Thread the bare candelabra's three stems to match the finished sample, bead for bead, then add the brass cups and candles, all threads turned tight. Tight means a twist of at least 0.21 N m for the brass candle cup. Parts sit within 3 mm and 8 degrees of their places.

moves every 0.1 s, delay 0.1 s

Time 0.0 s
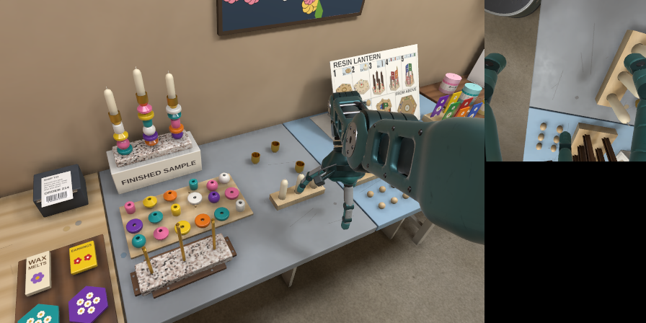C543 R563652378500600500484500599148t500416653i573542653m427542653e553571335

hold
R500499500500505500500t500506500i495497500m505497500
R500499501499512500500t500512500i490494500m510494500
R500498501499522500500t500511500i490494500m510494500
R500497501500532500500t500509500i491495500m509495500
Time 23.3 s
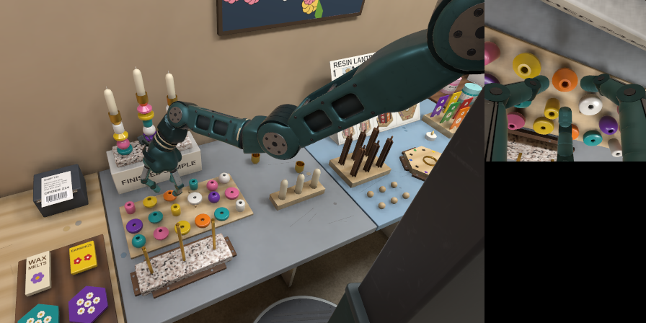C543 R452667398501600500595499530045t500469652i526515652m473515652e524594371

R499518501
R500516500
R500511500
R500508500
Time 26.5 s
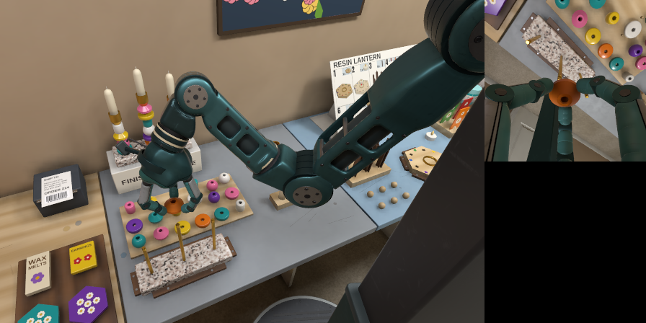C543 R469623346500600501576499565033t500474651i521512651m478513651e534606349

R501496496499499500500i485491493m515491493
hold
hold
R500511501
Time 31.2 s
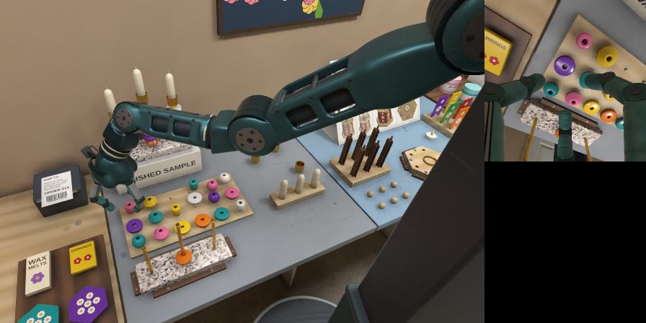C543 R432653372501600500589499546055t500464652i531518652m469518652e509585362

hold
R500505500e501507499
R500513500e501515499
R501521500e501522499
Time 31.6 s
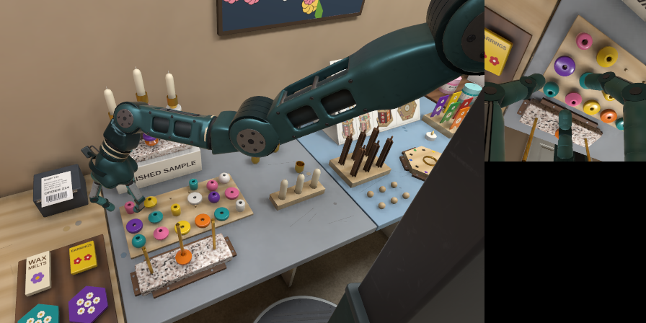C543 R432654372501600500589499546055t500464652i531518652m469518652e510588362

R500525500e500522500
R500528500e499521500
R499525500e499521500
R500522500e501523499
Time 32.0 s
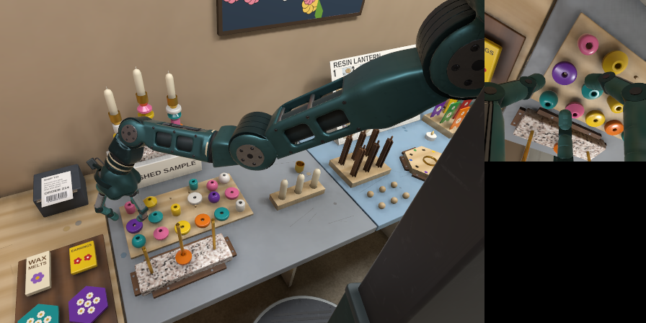C543 R432665372501600500589499546055t500464652i531518652m469518652e509597362

R500516500e502524499
Re502516499
R500502500
hold
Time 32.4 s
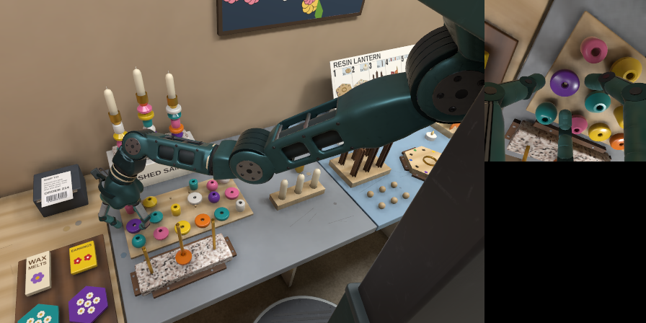C543 R432671372501600500589499546055t500464652i531518652m469518652e510604362

hold
hold
R500509500
R500517500
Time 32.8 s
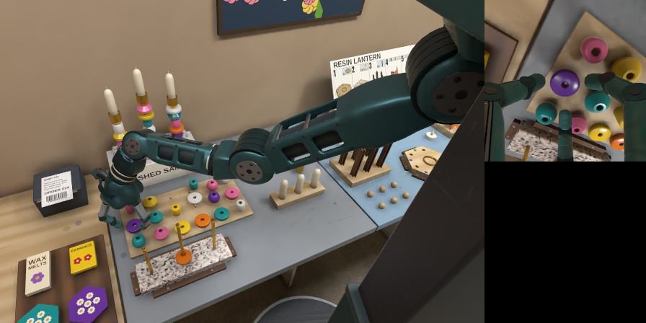C543 R432672372501600500589499546055t500464652i531518652m469518652e509603362

R500516500
R499510500
hold
R500501500
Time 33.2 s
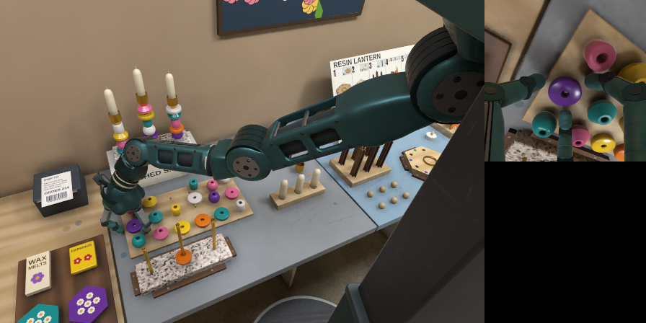C543 R432677372501600500589499546055t500464652i531518652m469518652e508601362

hold
hold
Rt500504500i496498500m504498500
Rt500509500
Rt500504500
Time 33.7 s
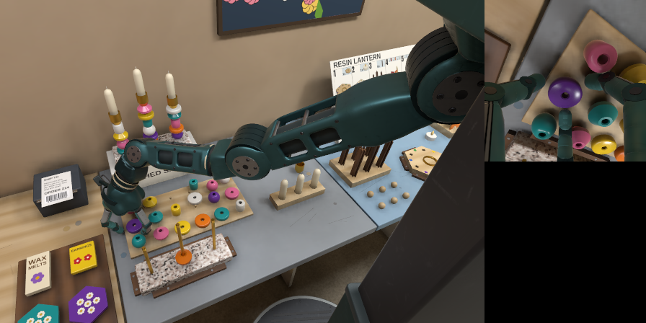C543 R432677372501600500589499546049t500467652i529517652m471516652e508601362

Rt500504500i496498500m504498500
Rt500503500i496498500m504498500
Rt500501500i498499500m502499500
Rt500510497i488493495m512493495
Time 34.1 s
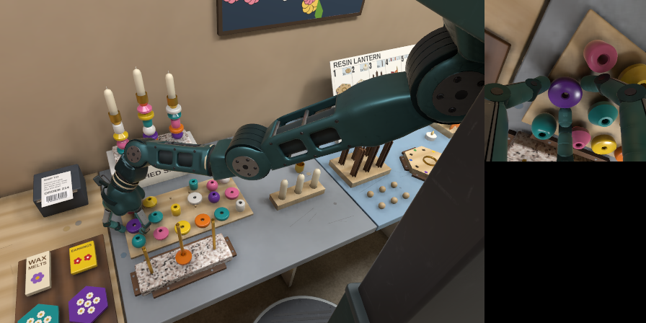C543 R432677372501600500589499546042t500471652i525515652m475515652e508601362

Rt500518493i478487489m522487489
Rt500520492i475486487m525486487
Rt500517493i478487489m522487489
Rt500515494i481489491m519489491
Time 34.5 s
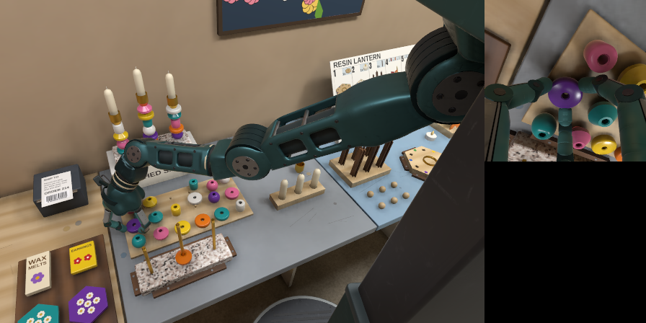C543 R432677372501600500589499546037t500473652i523513651m477513651e508601362

Rt500513494i483490492m517490492
Rt500512495i485491493m515491493
R500498500t500511496i486492494m514492494
R500491500e501492499
R500483500e501484499
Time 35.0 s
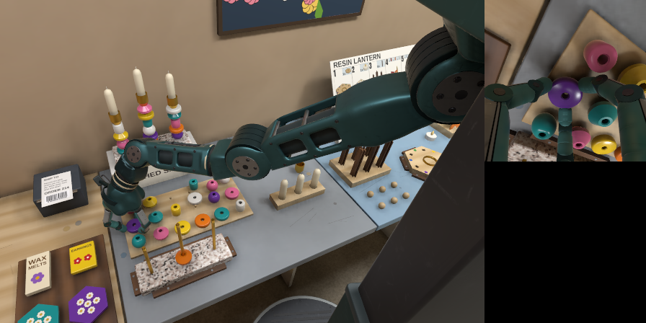C543 R432676372501600500589499546038t500473652i523514651m476514651e508600362

R500476500e502481499
R501475500e503483499
R501478500e502482499
R501481500i487492494e501481499
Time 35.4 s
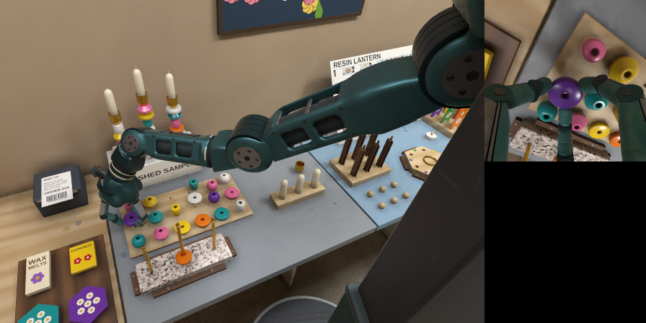C543 R432666372501600500589499546038t500473652i523514651m476514651e509593362

R500482500m513492494e500480500
R500483500e499479500
R500489500e498479500
Re498487500
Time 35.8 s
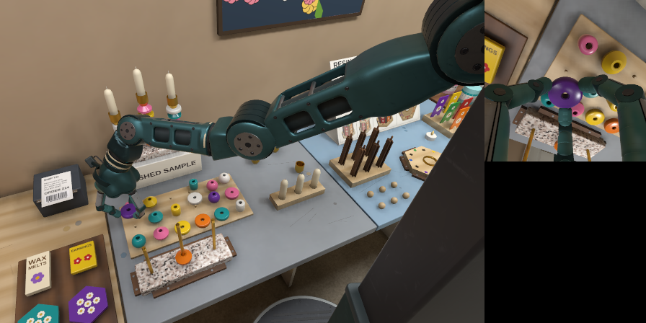C543 R432659372501600500589499546038t500473652i523514651m476514651e508584362

hold
hold
hold
hold
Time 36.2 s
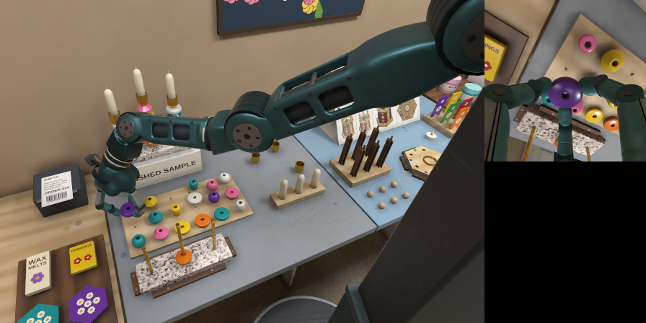C543 R432659372501600500589499546038t500473652i523514651m476514651e508583362

R506493496500499500500
R513487491500498500500
R522480486500496500500
R528475482500495500500
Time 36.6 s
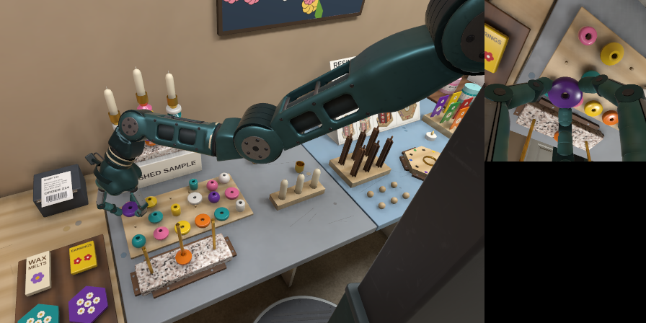C543 R436654368500600500587500549038t500473652i523514651m476514651e515591359

R533471480500495500500
R534469479500495499500
R535468478500494499500
R535468478500494499500
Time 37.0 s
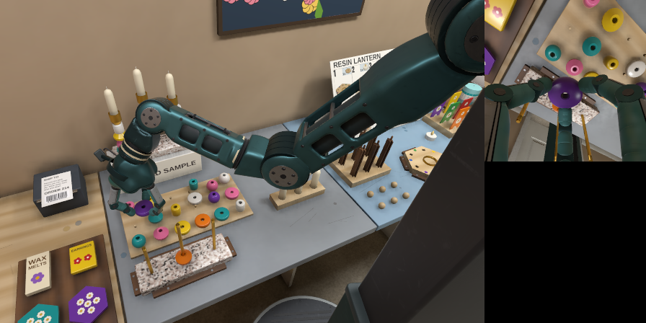C543 R450641359500600500583500555038t500473652i523514651m476514651e527602354

R535468478500494499500
R534469478500494499500
R531471480500494498500
R526475483500495498500
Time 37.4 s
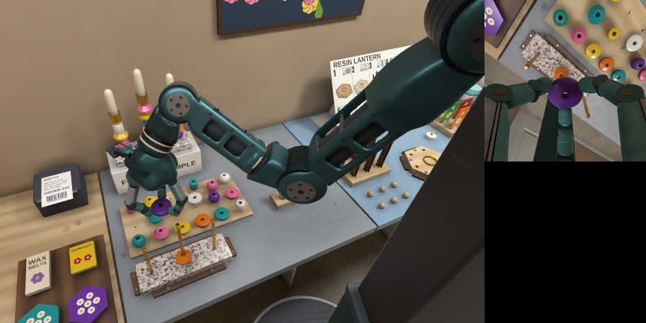C543 R464628350500600501578500562038t500473652i523514651m476514651e533606350

R519481487
R513488491499498499500
hold
R502498499
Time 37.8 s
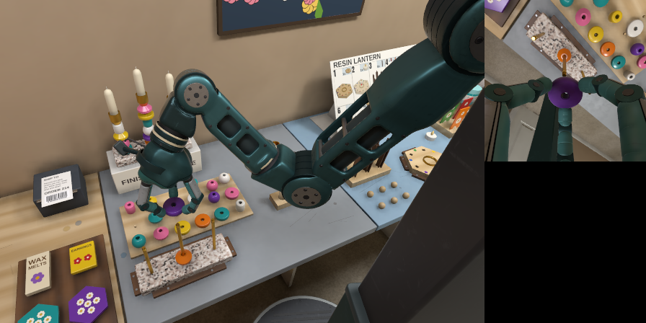C543 R470623346500600500576500565038t500473652i523514651m476514651e534606349

hold
hold
R499512499
R499523499
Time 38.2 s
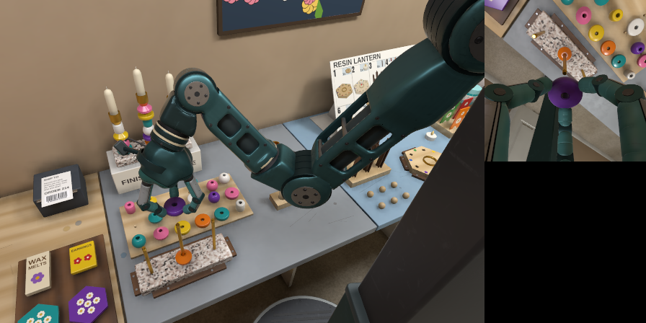C543 R469624346500600500576500565038t500473652i523514651m476514651e534607349

R500528500
R500525500
R500518500
R500512500
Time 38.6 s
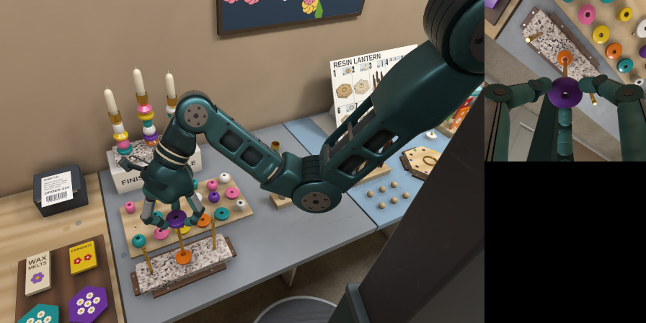C543 R469634346501600500576499565038t500473652i523514651m476514651e539609348

R499508500
R500509500
R501515500t500512495m513491494
R501524500m513491494
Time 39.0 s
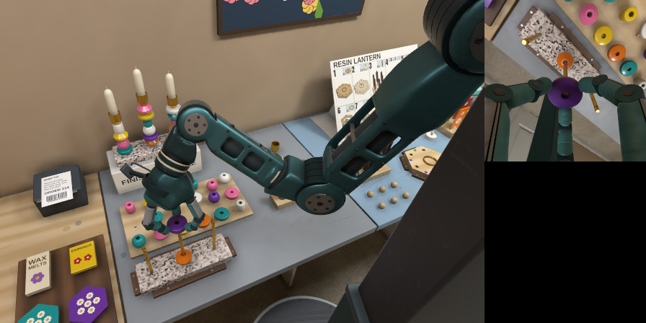C543 R469639346501600500576499565038t500473652i523514651m476514651e541610348

R500535500m513491494
R500541500i487491494m513491494
R500538500i486491494m514491494
R500530500i486491494m514491494
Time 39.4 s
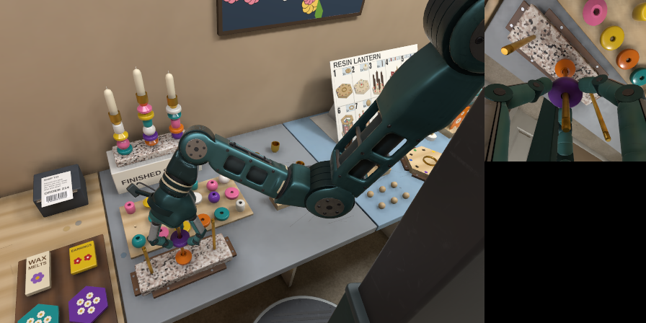C543 R469655346501600500576499565038t500473652i524514651m476514651e546611347

R500519500i486491494m514491494
R500511500i486491494m514491494
R500505500i486491494m514491494
Ri487491494m514491494
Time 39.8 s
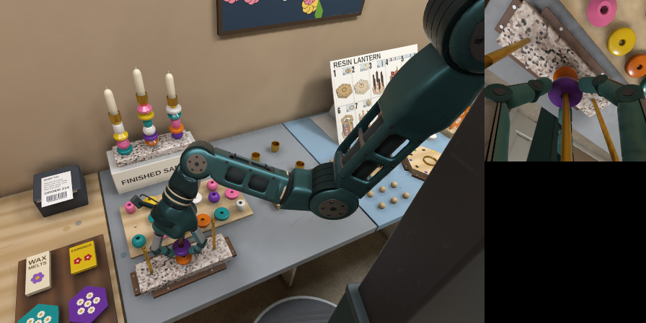C543 R469661346501600500576499565038t500473652i524514651m476514651e547612347

Ri487491494m513491494
Ri487491494m513491494
Rt500509497i490493496m510493496
R500499500t500503499i496498499m504498499
R500498500t500499500i501500500m499500500
R500498500t500499500i501501500
R500497500t500498500i501501500m499501500
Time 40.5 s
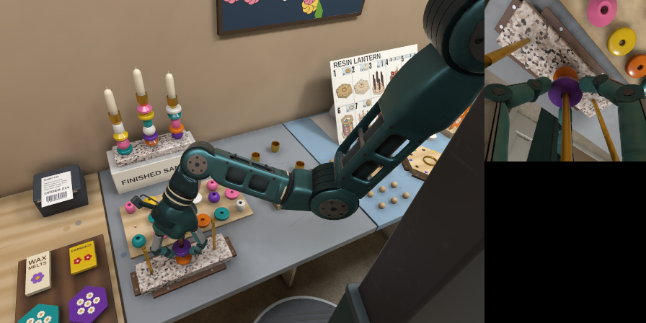C543 R469660346501600500576499565041t500471652i525515652m475515652e547612347

R500490500t500498500i502501500m498501500
R500481501t500497500m498501500
R501469503500501500500i502501500m498501500
R502460506500503500500t500498500i502501500m498501500
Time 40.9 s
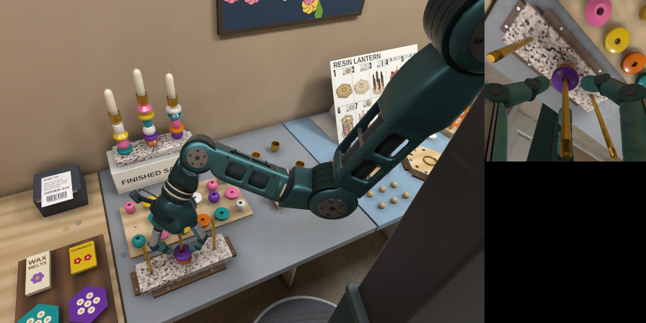C543 R470650346500600500577500564046t500468652i527516652m473516652e546611347

R503454510500505500500t500498500i502501500
R504455515500507499500m498501500
R506472525500512499500
R509494534500516499500
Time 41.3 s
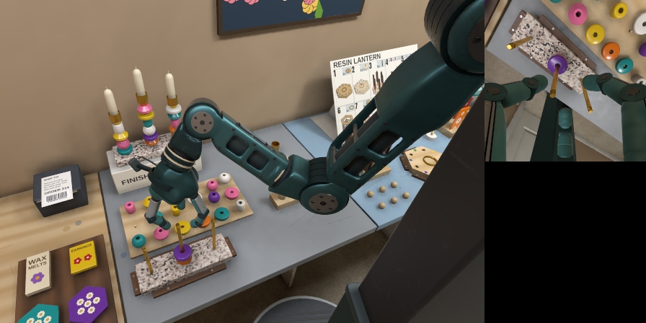C543 R472636354500600500585500553050t500467652i529517652m471517652e542610350

R511511539500518499500
R511518540500519500500
R511520540501519500500
R511520540501518500500
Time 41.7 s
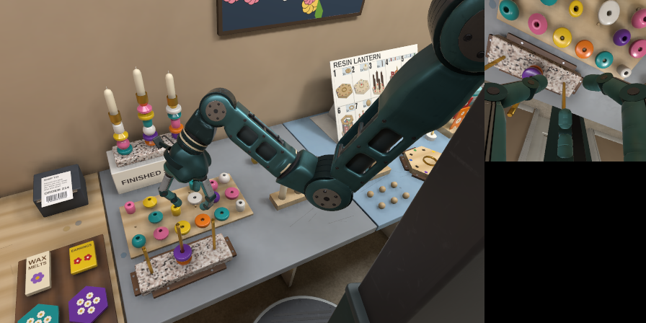C543 R477642369501600500595500531050t500467652i529517652m471517652e549612353

R510520539501518500500
R510521539500519500500
R511521539500519500500
R511520540501519500500
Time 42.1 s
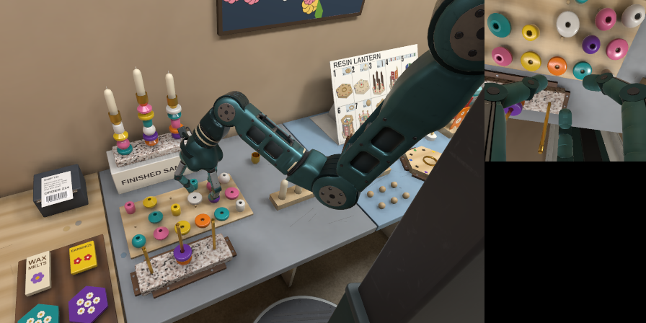C543 R482652388501600499600499501050t500467652i529517652m471517652e553613355

R510519540501518500500
R510519539501518500500
R510520539501518500500
R510520539501518500500
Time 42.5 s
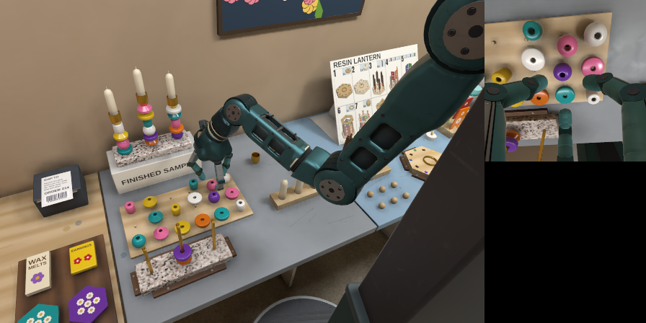C543 R486659402501600499597499477050t500467652i529517652m471517652e554612358

R510518535501517500500
R509515530501515500500
R506511522501511500500
R503507515501507500500
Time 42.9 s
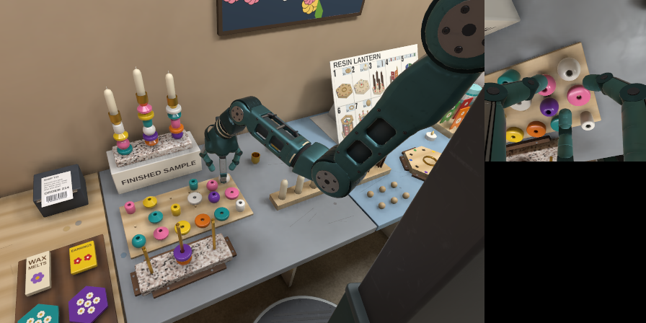C543 R490665415501600499590499457050t500467652i529517652m471517652e553611362

R502503507
R501501502
hold
hold
R500507500t500501500i499499500m502499500
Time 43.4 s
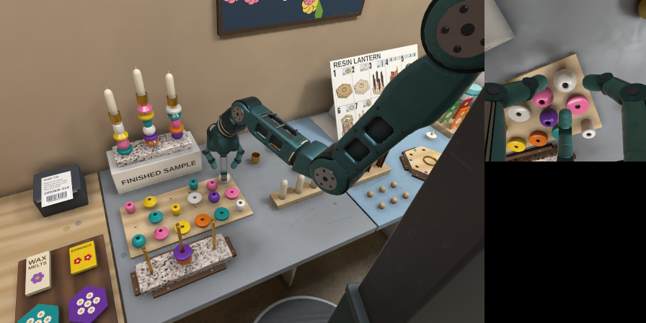C543 R491666417501600500589499455050t500467652i529517652m471517652e553611362

R500514500t500503499i495497499m505497499
R500517500t500501500i499499500m501499500
R500516500t500504500i495497499m505497499
R500513500t500509498i489493496m511493496
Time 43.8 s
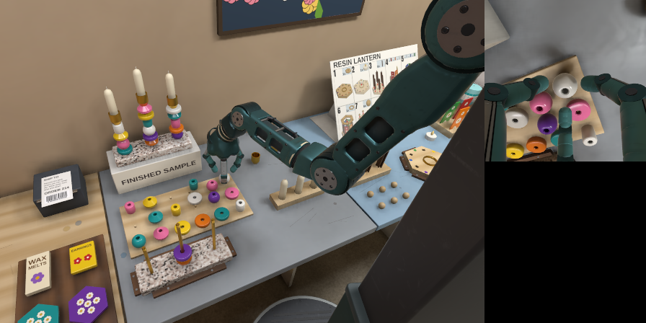C543 R491673417501600500589499455045t500469652i526515652m474515652e553611362

R500508500t500499501i502501501m499501501
hold
R500501500i508505503m492505503
Ri504502501m496502501
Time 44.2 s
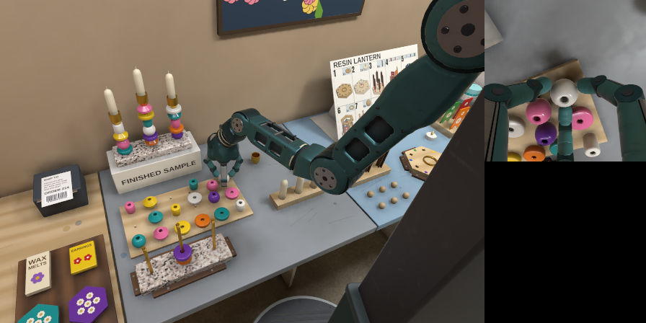C543 R491675417501600500589499455045t500468653i527515652m474515652e553611363

hold
Rt500503500i497498500m503498500
Rt500506500i495497500m505497500
hold
Rt500506500i495497500m505497500
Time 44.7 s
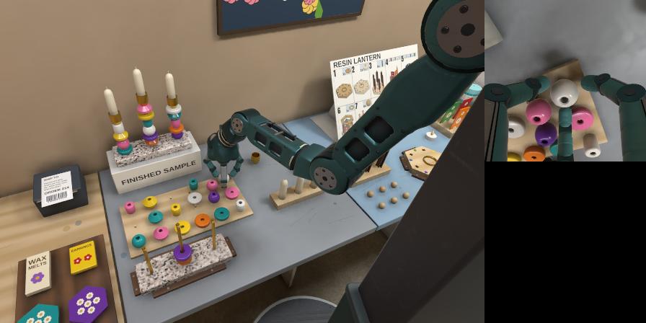C543 R491675417501600500589499455039t500473653i524514653m476514653e553611363

Rt500503499i496498499m503498499
Rt500511496i487492494m513492494
R500498500t500503499i497498499m503498499
R500490500t500507498i491495497m509495497
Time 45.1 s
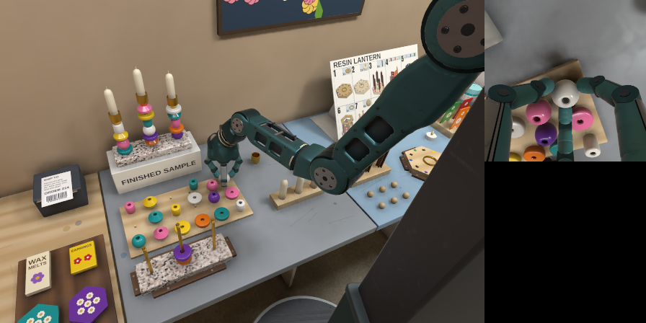C543 R491675417501600500589499455030t500477652i520512652m479512652e553611363

R500481498t500512495i485491493m515491493
R497474489500495500500t500515494i482490491m518489491
R494471478500489500500t500513495i484491492m516491492
R492471468500485500500t500511495i486492493m514492493
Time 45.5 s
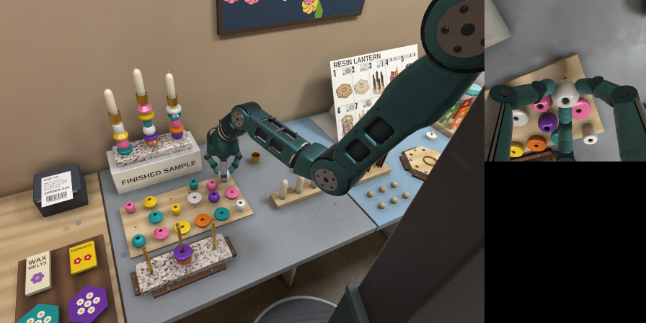C543 R490665412501600500592499462029t500477652i520511652m480512652e554612360

R490474463499483500500t500510496i487493494m513493494
R490476461499482500500t500509497i488493495m512493495
R490476461499481500500t500508497i489494495m511494495
R490476462499481500500
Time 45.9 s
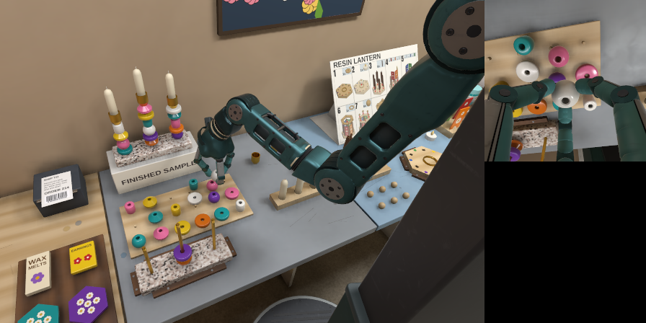C543 R485654397500600500599500486029t500477652i520511652m480512652e554613356

R489477462499482499500t500508497i490494496m510494496
R489476461500482499500t500507497i491495496m509495496
R489476461500482500500
R490476461499482500500t500506497i492495496m508495496
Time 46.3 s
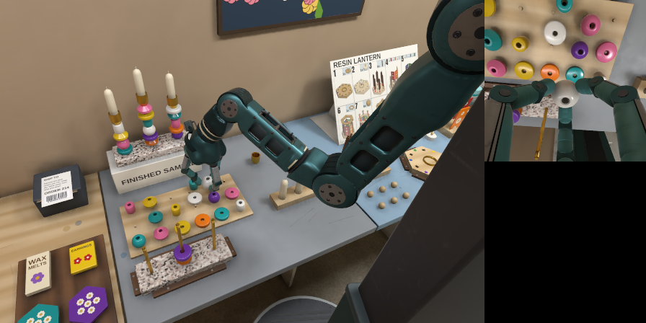C543 R481645382501600501600499510030t500477652i520512652m480512652e551612354

R490476462499482500500
R490476462499481500500
R489476462499481500500t500509497i489494495m511494495
R489476461499482500500t500511496i487492494m513492494
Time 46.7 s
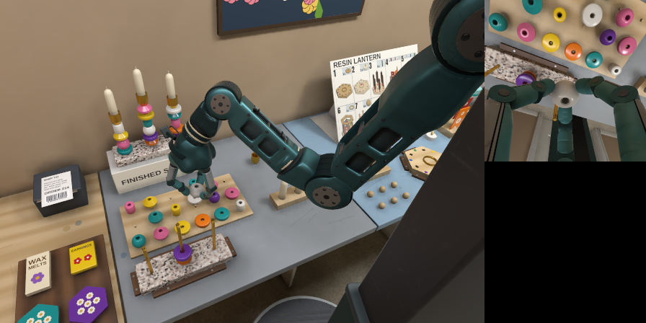C543 R475634364500600501592499539030t500477652i520512652m480512652e545610353

R490477461499482499500i486492493m514492493
R491479465500484499500
R492481470500486500500t500510496i487492494m513492494
R495486478499490500500
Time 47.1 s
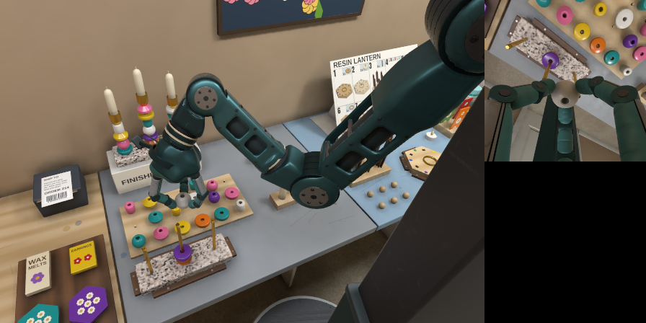C543 R471626351501600501581499558029t500477652i520511652m480512652e536607350

R497491486499493500500
R498496494t500509496i488493494m512493494
R499498498
hold
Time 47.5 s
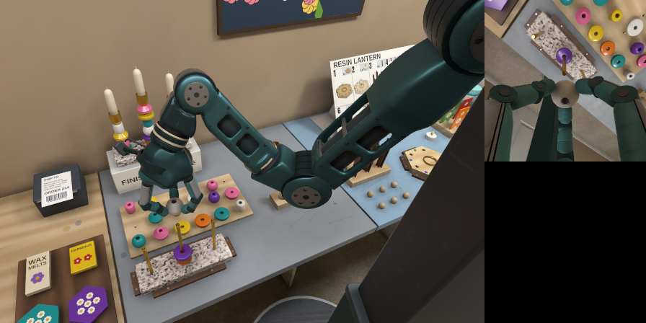C543 R469623346501600501576499565029t500477652i520511652m480512652e533606349

hold
R500510500
R500519501t500510496i487492494m513492494
R501523501
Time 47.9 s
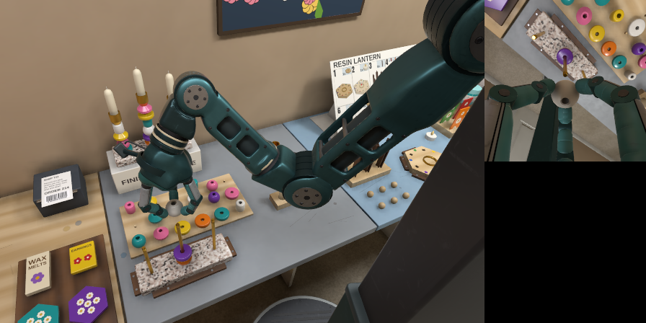C543 R469628346501600501576499565029t500477652i520511652m480512652e535607349

R500520500
R500516500
R500510500
R500508500
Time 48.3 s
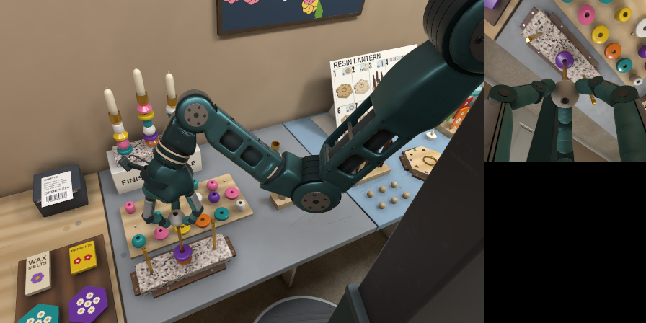C543 R469633346501600500576499565029t500477652i520511652m480512652e539609348

R500509500
R500517500
R501526500
R501538500
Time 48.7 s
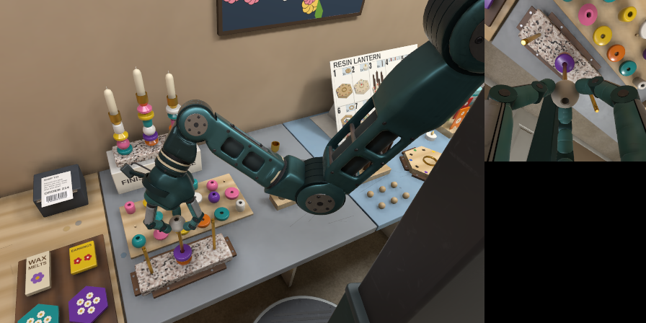C543 R469640346501600500576499565029t500477652i520511652m480512652e542610348

R500545500
R500542500
R500532500
R501521500
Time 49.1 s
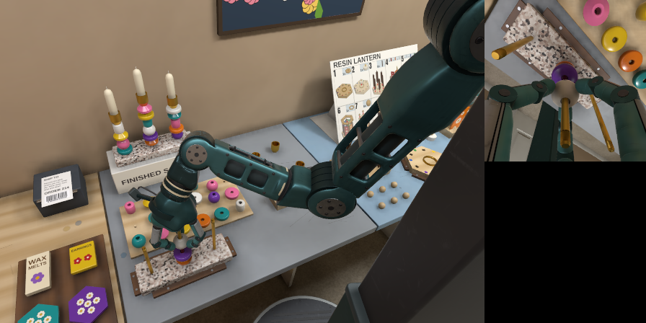C543 R470658346501600500576499565029t500477652i520511652m480512652e546611347

R500512500
R500505500
R500502500
hold
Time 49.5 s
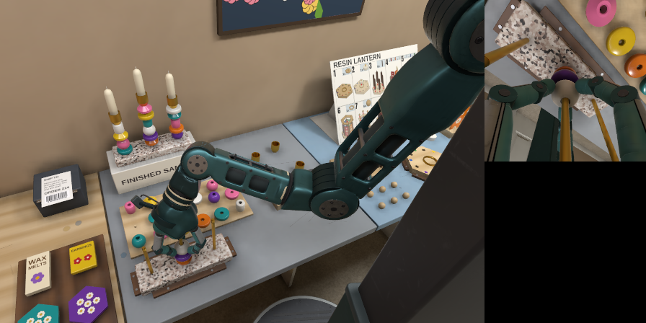C543 R469661346501600500576499565029t500477652i520511652m480512652e547612347

hold
R500499500t500508497i491494496m509494496
R500498500t500503499i497498499m503498499
R500498500t500499500i501500500m499500500
R500497500t500499500
